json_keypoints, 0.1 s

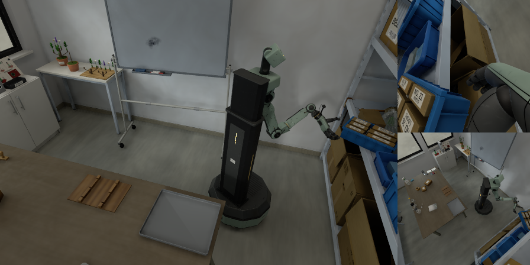R 550 -433 163, 62 -76 -19, -72 -46 -52, 115, tips 19 -23 142, 27 136 143, 5 136 144, -16 136 139. Base. Camera -1325 -822 1334, 54 57 -62, 74 -68 2
{"arm": {"points": [475.7, -341.9, 186.0, 598.9, -402.3, 198.1, 501.4, -464.1, 127.8], "thumb": [19.3, -23.3, 141.7], "index": [27.3, 135.6, 143.3], "middle": [5.4, 136.3, 144.2], "ring": [-15.8, 136.4, 138.9]}, "base": [0.0, 0.0, 0.000]}

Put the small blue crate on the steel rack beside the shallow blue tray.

{"arm": {"points": [501.6, -329.7, 191.6, 620.4, -399.4, 190.2, 510.0, -455.3, 135.7], "thumb": [19.4, -23.4, 141.7], "index": [27.3, 136.2, 143.2], "middle": [5.4, 136.5, 144.2], "ring": [-15.8, 136.3, 139.0]}, "base": [0.1, 0.0, 0.000]}
